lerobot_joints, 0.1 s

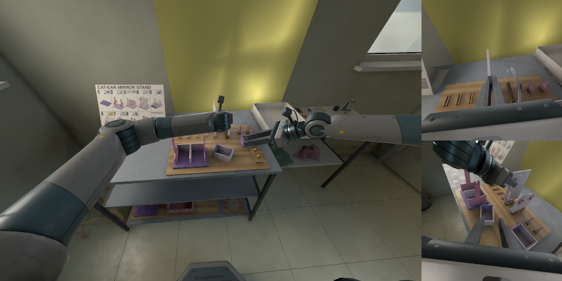R joints 108 65 -122 121 -86 21 -6, 606 -205 158, 43 66 -61, 83 -55 -1, 40. L joints 79 8 -88 90 20 -83 -92, 799 -68 160, 86 0 -50, 2 -100 3, 6. Torso joints 619. Base. Head -3 42. Camera 140 -7 590, 74 -4 -67, -5 -100 0
{"right_j1.pos": 107.6, "right_j2.pos": 64.5, "right_j3.pos": -121.7, "right_j4.pos": 120.6, "right_j5.pos": -86.4, "right_j6.pos": 20.6, "right_j7.pos": -6.0, "right_grip.pos": 31, "left_j1.pos": 79.3, "left_j2.pos": 7.5, "left_j3.pos": -87.9, "left_j4.pos": 89.7, "left_j5.pos": 19.6, "left_j6.pos": -83.3, "left_j7.pos": -92.4, "left_grip.pos": 5, "t1.pos": 618.7, "forward.pos": 0.0, "left.pos": 0.0, "turn_left.pos": 0.0, "pan.pos": -3.1, "tilt.pos": 42.0}

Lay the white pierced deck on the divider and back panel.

{"right_j1.pos": 107.7, "right_j2.pos": 64.5, "right_j3.pos": -121.7, "right_j4.pos": 120.6, "right_j5.pos": -86.6, "right_j6.pos": 20.6, "right_j7.pos": -5.7, "right_grip.pos": 31, "left_j1.pos": 77.7, "left_j2.pos": 15.6, "left_j3.pos": -81.1, "left_j4.pos": 102.7, "left_j5.pos": 19.9, "left_j6.pos": -83.0, "left_j7.pos": -84.6, "left_grip.pos": 0, "t1.pos": 618.6, "forward.pos": 0.0, "left.pos": 0.0, "turn_left.pos": 0.0, "pan.pos": -2.9, "tilt.pos": 42.0}
